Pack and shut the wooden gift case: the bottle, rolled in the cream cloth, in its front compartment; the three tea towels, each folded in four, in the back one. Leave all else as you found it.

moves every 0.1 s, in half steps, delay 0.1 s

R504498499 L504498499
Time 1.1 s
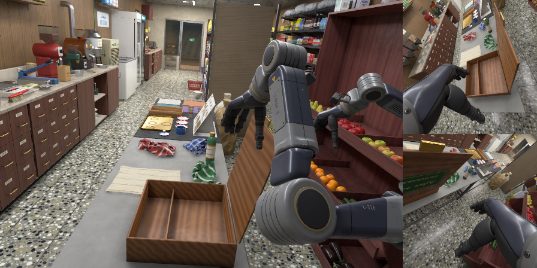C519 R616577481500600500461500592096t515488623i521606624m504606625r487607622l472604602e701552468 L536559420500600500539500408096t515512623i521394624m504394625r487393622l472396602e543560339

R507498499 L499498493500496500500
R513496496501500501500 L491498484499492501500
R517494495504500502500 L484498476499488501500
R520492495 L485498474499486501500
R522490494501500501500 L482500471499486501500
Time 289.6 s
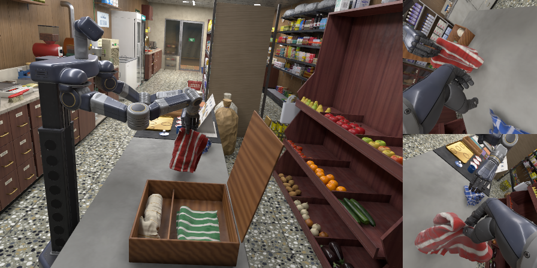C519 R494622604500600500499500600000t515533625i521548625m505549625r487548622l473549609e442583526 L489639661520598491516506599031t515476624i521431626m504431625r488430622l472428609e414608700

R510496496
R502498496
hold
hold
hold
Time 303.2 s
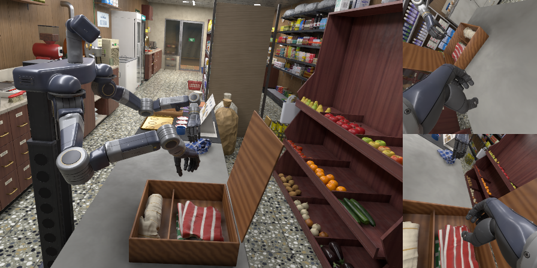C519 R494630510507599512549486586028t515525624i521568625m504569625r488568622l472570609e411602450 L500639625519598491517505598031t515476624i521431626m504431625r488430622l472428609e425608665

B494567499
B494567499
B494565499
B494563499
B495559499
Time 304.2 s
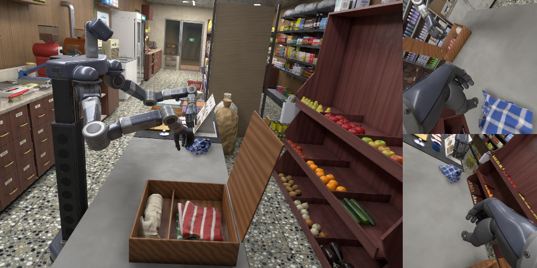C519 R487630571507599512549486586028t515525624i521568625m504569625r488568622l472570609e405602510 L494639686519598491517506598031t515476624i521431626m504431625r488430622l472428609e419608725

B499514500
hold
hold
hold
hold
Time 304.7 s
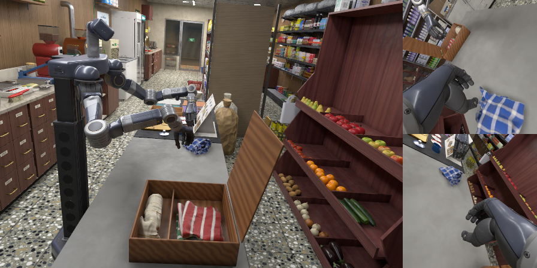C519 R487630573507599512550486586028t515525624i521568625m504569625r488568622l472570609e404602514 L494639688519598491517505598031t515476624i521431626m504431625r488430622l472428609e419608728

hold
R497498505t500499500i500501500m500501500r500501500l500501500 Li500499500m500499500r500499500l500499500
R495500515501502499500t500490500i500509500m500509500r500510500l500509500 L496496504499496501500t500509500i500491500m500491500r500491500l500491500
R494504527503504497500t500482500i500518500m500517500r500516500l500518500 L493490504498492504500t500517500i500482500m500483500r500483500l500482500
R494506535503504497500t500481500i500518500m500518500r500514500l500517500 L490486506500488506500t500518500i500483500m500483500r500483500l501486500
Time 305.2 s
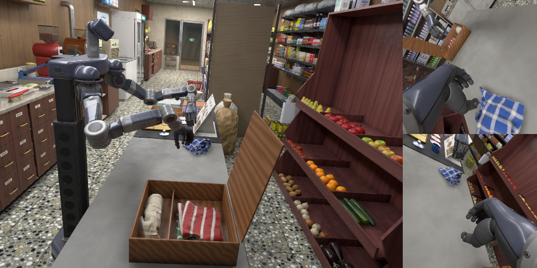C519 R486630576508599513551485585047t515516625i521578626m504578625r488578622l472581609e404603514 L493638689518598491514506599048t515485624i521421626m504421626r488421622l472418610e419608729

R492506542504504496500t500488500r500512499 L487486509500486506500
R490508549504506496500 L487486512498486507500l500497499
R488510553506506497500l500501500e502514509 L487484512497484508500
R490510557507506496500r500501500e505512509 L487480512497482508500
R489510560506508495500 L485480513498480510500
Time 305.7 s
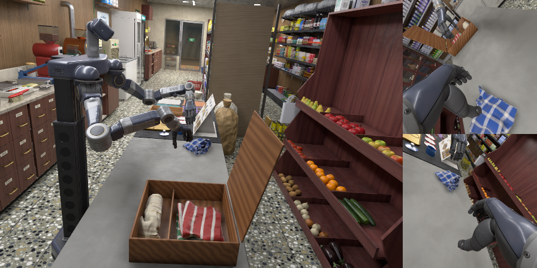C519 R485633590512598517554479581070t515504625i521589625m504589625r488590621l472590609e405607516 L490634692512599492499509600070t514496624i521411626m504411626r488410622l472409608e415609731

R488510564506508495500 L485480513498480510500
R488510567507508493500 L484478515498480510500
R487512570507508493500 L482478516497478511500
R486514574509508495500 L483478517497476511500
R487514576509510495500e514528531 L482478516497476511500
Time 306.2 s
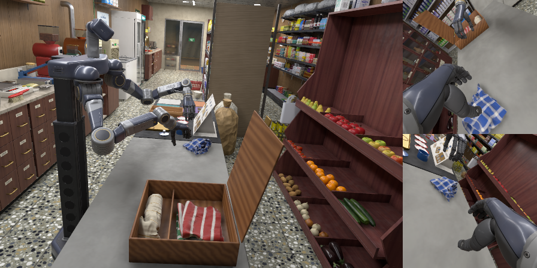C519 R483636607517596521559472576070t515504625i521589625m504589625r488590621l472590609e406612521 L486629696505599491480510598070t514496624i521411626m504411626r488410622l472409608e412609733

R487518576509510492500e514530536 L482476516497476511500
R487522576509510489500 L482476516497476511500
R487526576510510491500 L481478517497476511500
R490530576511510488500 L481480514494476511500e482498513
R491534575511512488500 L481482512494474511500
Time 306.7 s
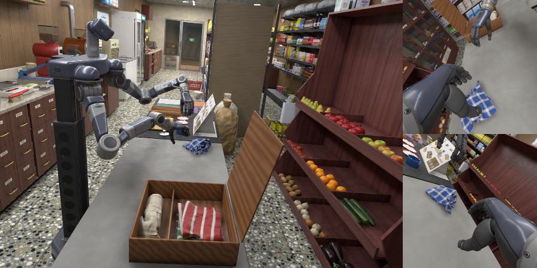C519 R480643631528592529563460566070t515504625i521589625m504589625r488590621l472590609e407627535 L481623701496599487455510589070t514496624i521411626m504411626r488410622l472409608e406609737

R490534573512512487500 L481484512492474509500
R490534573511512485500 L482484510490476509500
R492536572511512485500 L482486510490476509500
R492536569512512487500 L482486510492476509500
R490534567511512488500 L483486508491478508500
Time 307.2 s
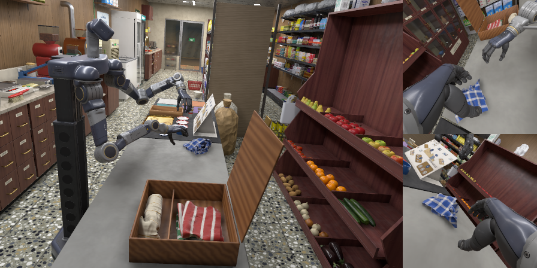C519 R479652651542584535564446554070t515504625i521589625m504589625r488590621l472590609e396643558 L476619704491597477435512575070t514496624i521411626m504411626r488410622l472409608e400612739

R493534565509512486500 L483486508491478508500
R499532562509510486500 L483488508491478508500
R502530560509508489500 L485488508491478508500
R510526556508508491500 L487488506494480508500
R518524551506506492500 L486490505494482508500e481500506
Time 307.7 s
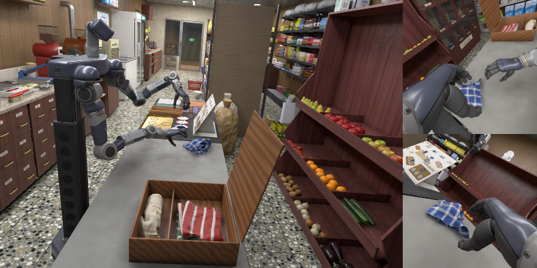C519 R479661669553577536563436544070t515504625i521589625m504589625r488590621l472590609e392646573 L473616706490594467420511559070t514496624i521411626m504411626r488410622l472409608e395614739

R520520546506504492500 L486490505493482507500
R520520544505504493500e538486533 L487490506494484505500
R519518539503502495500 L487490506494486505500
R519514534503502495500 L487492504494486505500
R515512529504502496500 L490492501496488504500
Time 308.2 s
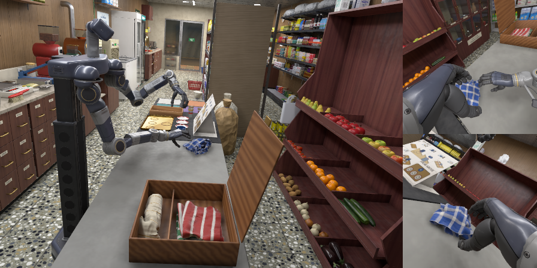C519 R486667681558572537560431540070t515504625i521589625m504589625r488590621l472590609e402642583 L469613708490591460411510545070t514496624i521411626m504411626r488410622l472409608e391616740

R513508523504502496500 L491494502497490503500
R506502513
hold
hold
hold
hold
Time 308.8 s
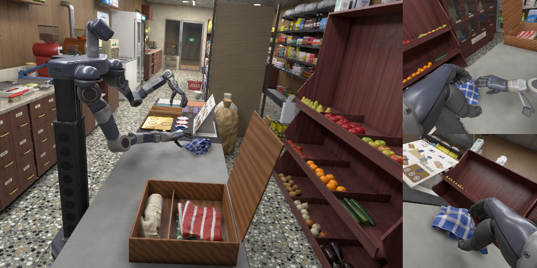C519 R488668685559571538560429538070t515504625i521589625m504589625r488590621l472590609e405641586 L469613709490590458409509541070t514496624i521411626m504411626r488410622l472409608e390616740

R500500497
R499500496
R499500496
hold
hold
hold
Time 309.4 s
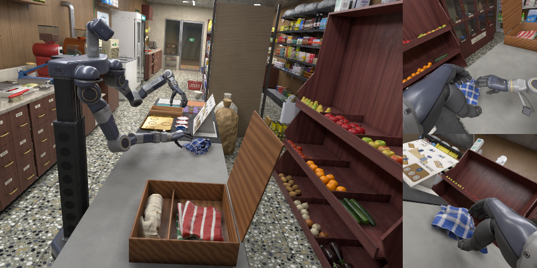C519 R488669684559571538560429538070t515504625i521589625m504589625r488590621l472590609e405641586 L469613709490590458409509541070t514496624i521411626m504411626r488410622l472409608e390616740

R500500500t500497500i500503500m500503500r500503500l500504498
R503500500502498496500
R506502500503498495500
R508502500503498495500
R510504502503498495500
R510506502504498496500
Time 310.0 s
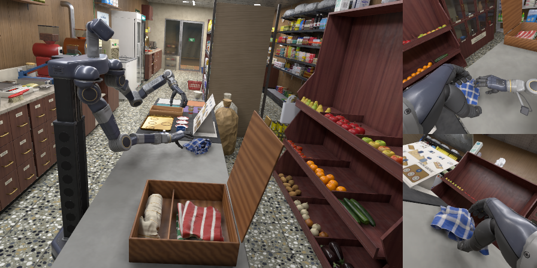C519 R490670685561568540556427538075t515502625i521592625m504592625r488593621l473591609e407639586 L469613709490590458409509541070t514496624i521411626m504411626r488410622l472409608e390616740

R511504503504498496500
R512504505505498493500
R511506506505498493500
R512506505505498493500
R514504506
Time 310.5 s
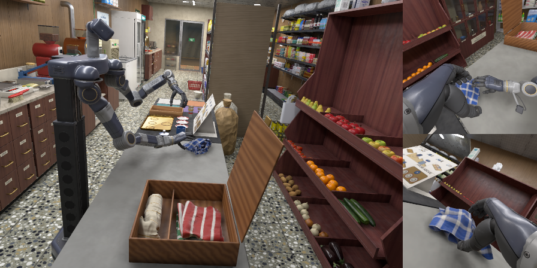C519 R494672687564563544552422535076t515501625i521592625m504592625r488593621l473591609e413635589 L469613709490590458409509541070t514496624i521411626m504411626r488410622l472409608e390616740

R516504509
R516502512
R518500511
R516498512
R515498511
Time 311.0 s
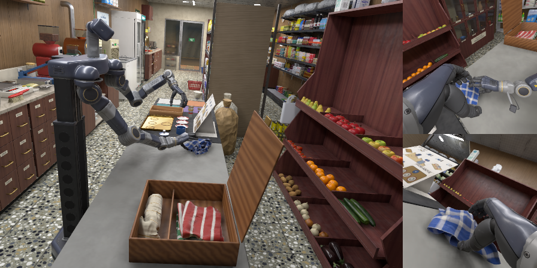C519 R499673690565562545551421535076t515501625i521592625m504592625r488593621l473591609e417630596 L469613709490590458409509541070t514496624i521411626m504411626r488410622l472409608e390616740

R512498508
R511498506
R510496505
R507496505
hold
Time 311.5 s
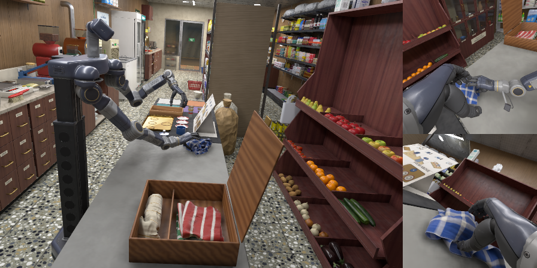C519 R503673693565562545551421535076t515501625i521592625m504592625r488593621l473591609e419626602 L469613709490590458409509541070t514496624i521411626m504411626r488410622l472409608e390616740

hold
hold
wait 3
R497496497
hold
hold
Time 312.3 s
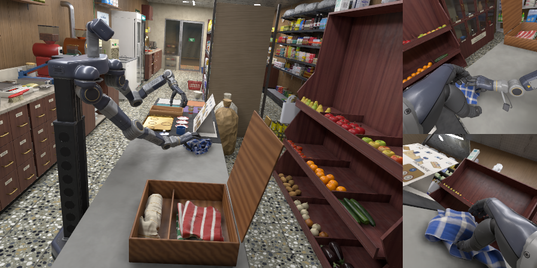C519 R503672693565562545551421535076t515501625i521592625m504592625r488593621l473591609e419626602 L469613709490590458409509541070t514496624i521411626m504411626r488410622l472409608e390616740

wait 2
R497500497
R497504497
R496504498
R493500495
R492498494
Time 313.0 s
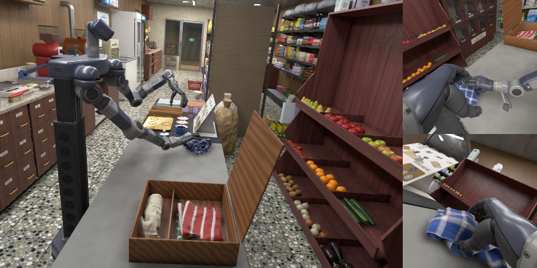C519 R503673693565562545551421535075t515502625i521592625m504592625r488593621l473591609e419626603 L469613709490590458409509541070t514496624i521411626m504411626r488410622l472409608e390616740

R493498493
R495498494
R495498497t500498499
hold
hold
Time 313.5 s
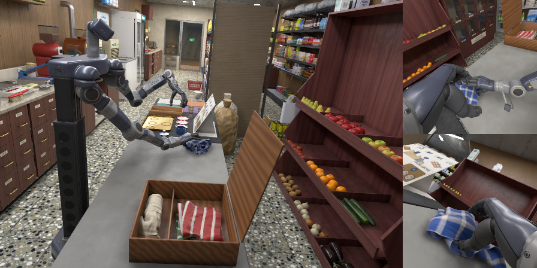C519 R502674692565562545551421535075t515502624i521592625m504592625r488593621l473591609e419627601 L469613709490590458409509541070t514496624i521411626m504411626r488410622l472409608e390616740

Rt501498500
hold
R497494497t501498500
R496490496501500499500
R495488494t500499500
R493486495500500497500t499500500
R492484497502500496500t499501500 L497496497
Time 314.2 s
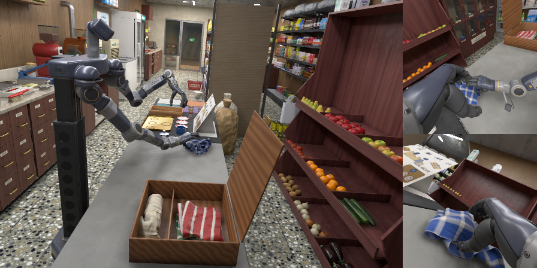C519 R501672692565561545550421535077t516500624i521592625m504592625r488593621l473591609e418629599 L469613709490590458409509541070t514496624i521411626m504411626r488410622l472409608e390616740

R492482494503500497500
R493480493503500497500
R492480494503500497500
R491480492503500495500
R489480494503500495500
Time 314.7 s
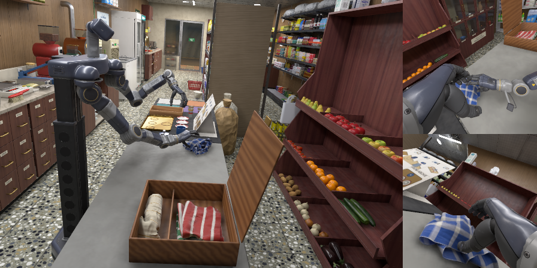C519 R500668691567559546548419533076t515501624i521592625m504592625r488593621l473591609e418630595 L469613709490590458409509541070t514496624i521411626m504411626r488410622l472409608e390616740

R490480495503500495500
R492480497504500496500
R493482495504500496500
R495482497503500495500
R495484497503500495500
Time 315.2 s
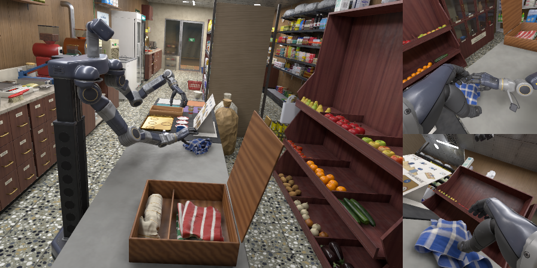C519 R498663690569554548544416530076t515501624i521592625m504592625r488593621l473591609e417632592 L469613709490590458409509541070t514496624i521411626m504411626r488410622l472409608e390616740

R493486498503500495500
R495488497
R496490498503500497500
R497492497
hold
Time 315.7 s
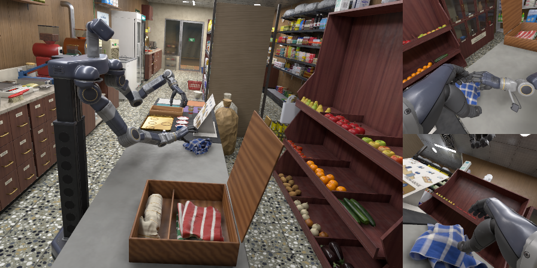C519 R497660690571550549541413528076t515501624i521592625m504592625r488593621l473591609e416633591 L469613709490590458409509541070t514496624i521411626m504411626r488410622l472409608e390616740

hold
hold
R499504499497500503500t500507500i500495500m500495500r500495500l500497501
R499506499495500507500
R497508500494500508500i500495500m500495500r500495500
R499512499492500509500t500505500m500499500r500497500
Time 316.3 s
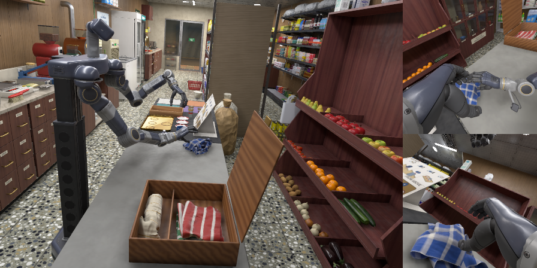C519 R497660690570553548544416530066t515507624i521587625m504588625r488588621l473587610e416633591 L469613709490590458409509541070t514496624i521411626m504411626r488410622l472409608e390616740

R499514499492500512500t501513500i499494500m500497500
R499516499492500512500t500500501i500499500m500498500l499500500
R499516499492500512500t500496500i500501500
R500516500491500514500
R501516501491500514500l500500499
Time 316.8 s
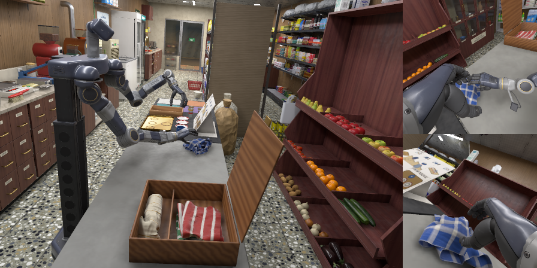C519 R498666690563565543553424537060t515510625i521585625m504585625r488586621l473584611e415634592 L469613709490590458409509541070t514496624i521411626m504411626r488410622l472409608e390616740

R501516501491500514500
R505518503491500511500l500500499
R509518508492500509500l499506498
R512516508494500508500
R509512508495500507500
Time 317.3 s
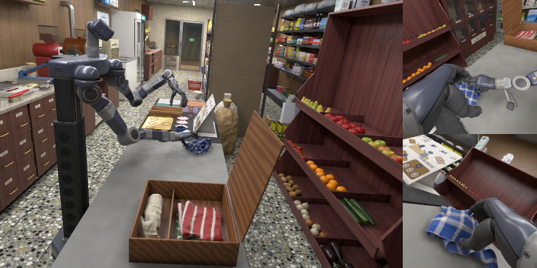C519 R499672692555575538561433542062t515508624i521585625m504585625r488586621l474582611e416631597 L469613709490590458409509541070t514496624i521411626m504411626r488410622l472409608e390616740

R505506503
R500500500
R497498497500500500500
Rl500499500
Rl499504499
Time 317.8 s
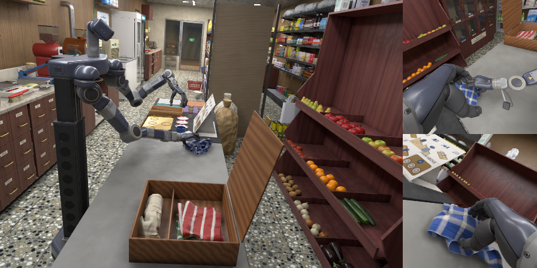C519 R501673693553577536563436543062t515508624i521585625m504585625r488586621l474584611e417630598 L469613709490590458409509541070t514496624i521411626m504411626r488410622l472409608e390616740

Rt500505500i500496500m500496500r500496500l499504498
Rt500506500i500495500m500495500r500495500l498504498
Ri500495500m500495500r500495500l499501499
Rt500505500i500495500m500495500r500495500l499502499
Rt500504500i500495500m500495500r500495500l499503498
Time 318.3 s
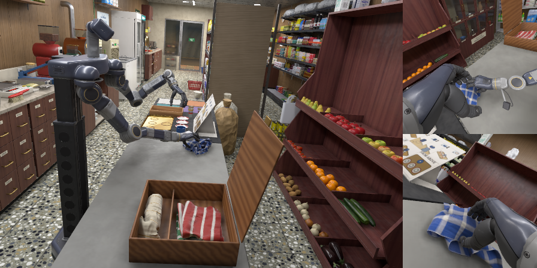C519 R501673693553577536563436543052t515513624i521581625m504580625r488581621l473583611e417630598 L469613709490590458409509541070t514496624i521411626m504411626r488410622l472409608e390616740

Rt500504500i500495500m500495500r500495500
Rt500504500i500495500m500495500r500495500l499508498
Rt500504500i500495500m500495500r500495500
Rt500504500i500495500m500495500r500495500
Rt500504500i500495500m500495500r500495500
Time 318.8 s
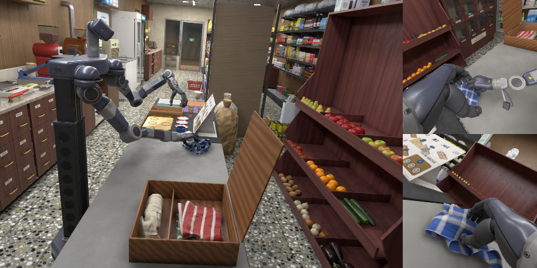C519 R501673693553577536563436543038t515519624i521573625m504573625r488573621l473588610e417630598 L469613709490590458409509541070t514496624i521411626m504411626r488410622l472409608e390616740

Rt500504500i500495500m500495500r500495500
Rt500504500i500495500m500495500r500495500
Ri500495500m500495500r500495500
Rt500504500i500495500m500495500r500495500
Ri500494500m500495500r500495500
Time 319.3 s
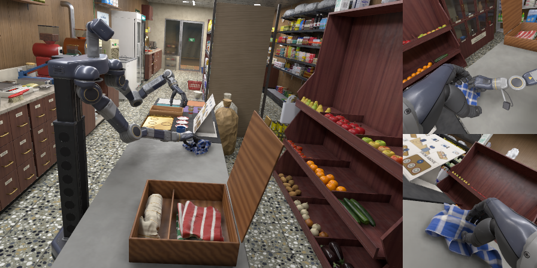C519 R501673693553577536563436543024t515525624i521564626m504564625r488564621l472590609e417630598 L469613709490590458409509541070t514496624i521411626m504411626r488410622l472409608e390616740

Rt500504500i500494500m500495500r500495500
Rt500504500i500494500m500495500r500495500
Rt500504500i500494500m500495500r500495500
Rt500504500i500494500m500495500r500495500
Rt499504500i500494499m500495500r500495500
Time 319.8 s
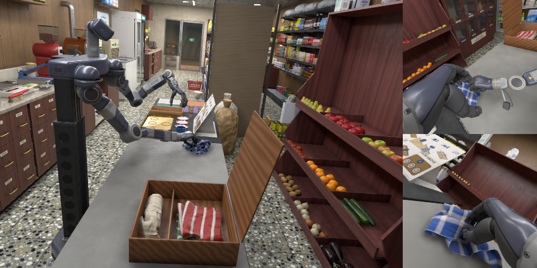C519 R501673693553577536563436543011t516530624i521556626m504557625r488558622l472590609e417630598 L469613709490590458409509541070t514496624i521411626m504411626r488410622l472409608e390616740

Rt499504500i500493499m500495500r500495500
Rt500504500m500494500r500495500
Rt500505500m500494500r500495500
Rr500496500
Rt500507499
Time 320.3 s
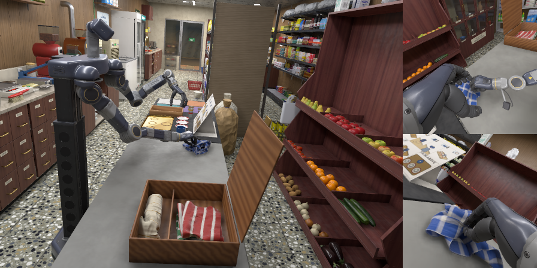C519 R501673693553577536563436543000t515534625i521549625m504549626r488550622l472590609e417630598 L469613709490590458409509541070t514496624i521411626m504411626r488410622l472409608e390616740

Rm500497498
Rt501514495i499493497m501494497
Rt502521492i498489495m501493496
Rt502523491i498487495m501492496l500499500
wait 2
Rl500498500
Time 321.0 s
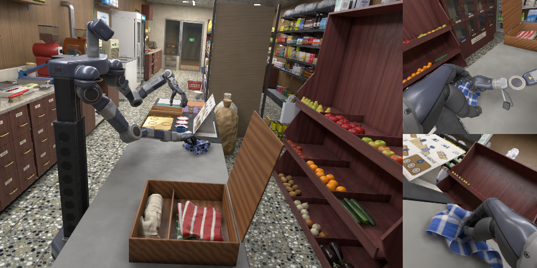C519 R501673693553577536563436543000t516536625i521549625m504547626r488547622l472589609e417630598 L469613709490590458409509541070t514496624i521411626m504411626r488410622l472409608e390616740

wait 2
Rl500499500
Rl500499500
Rl500499500
Rl500499500
Rl500499500
Rl500499500
Rl500499500
Rl500499500
Rl500499500
Rl500499500
Rl500499500
Rl500499500
Rl500499500
Rl500499500
Rl500499500
Rl500499500
hold
Rl500499500
hold
Rl500499500
Rl500499500
hold
Rl500499500
R497496497
R496490496l500499500
R495480494l500499500
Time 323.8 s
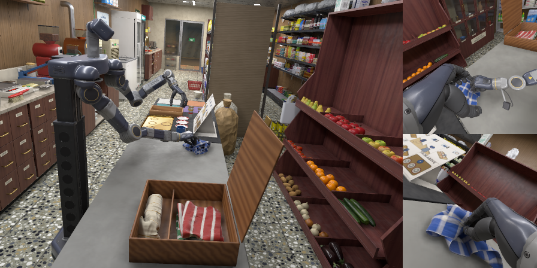C519 R501673693553577536563436544000t516536625i521549625m504547626r488547622l472579609e416630598 L469613709490590458409509541070t514496624i521411626m504411626r488410622l472409608e390616740

R492472494e486514494
R489468494l501499500
R488464492l501498500
R488460489499500501500
R487460488l500499500
